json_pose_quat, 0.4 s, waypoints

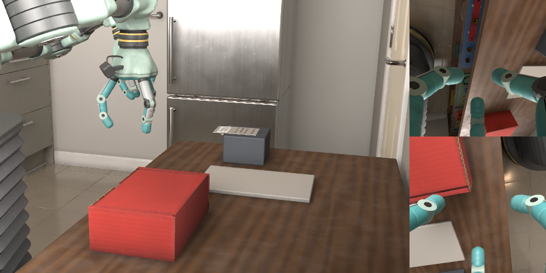R 490 -3 954, 0 0 -100, -56 83 0, 84, tips 0 -50 147, 43 25 147, -44 26 147. L 456 366 949, 26 -22 -94, 89 44 14, 38, tips 0 27 146, 23 -14 147, -23 -14 147. Base. Camera 629 -1086 1205, 0 97 -25, 100 0 2
{"right": {"position": [0.490, -0.003, 0.954], "rotation": [0.001, 0.295, -0.956, -0.001], "gripper": 0.084, "thumb": [0.000, -0.050, 0.147], "index": [0.043, 0.025, 0.147], "middle": [-0.044, 0.026, 0.147]}, "left": {"position": [0.456, 0.366, 0.949], "rotation": [0.169, 0.528, 0.832, -0.025], "gripper": 0.038, "thumb": [0.000, 0.027, 0.146], "index": [0.023, -0.014, 0.147], "middle": [-0.023, -0.014, 0.147]}, "base": [0.000, 0.000, 0.000]}

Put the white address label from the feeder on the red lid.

{"right": {"position": [0.489, -0.003, 0.955], "rotation": [0.000, 0.295, -0.955, 0.000], "gripper": 0.085, "thumb": [0.000, -0.051, 0.147]}, "left": {"position": [0.503, 0.364, 0.934], "rotation": [0.285, 0.596, 0.748, 0.069], "gripper": 0.029, "thumb": [0.000, 0.025, 0.146], "index": [0.019, -0.011, 0.146], "middle": [-0.020, -0.012, 0.147]}}
